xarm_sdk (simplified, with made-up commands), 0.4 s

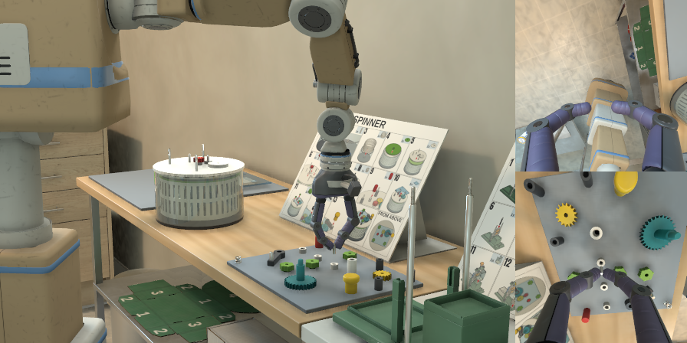R 94 -602 63, 0 0 -100, -43 90 0, 1, tips 0 -8 146, 0 9 146. L 481 176 252, -2 1 -100, 32 -95 -2, 26, tips 0 22 130, 0 -21 130. Base. Camera -1320 -586 500, 97 9 -21, 9 -100 -1
right.set_servo_cartesian([93.5, -602.1, 62.8, -179.9, 0.2, -154.7])
right.set_gripper_position(7)
right.move_thumb(0.0, -8.3, 145.7)
right.move_index(0.0, 9.3, 146.2)
left.set_servo_cartesian([480.6, 176.3, 251.6, -178.9, 0.6, 18.7])
left.set_gripper_position(177)
left.move_thumb(0.0, 21.9, 130.2)
left.move_index(0.0, -20.8, 130.0)
base.move(0.0, 0.0, 0.0)

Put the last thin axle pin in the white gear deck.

right.set_servo_cartesian([114.8, -591.4, 98.2, -180.0, 0.3, -150.8])
right.set_gripper_position(0)
right.move_thumb(0.0, -1.9, 142.6)
right.move_index(0.0, -1.4, 141.4)
left.set_servo_cartesian([480.0, 176.3, 251.8, -178.9, 0.6, 18.7])
left.set_gripper_position(182)
left.move_thumb(0.0, 22.5, 129.6)
left.move_index(0.0, -21.1, 130.2)
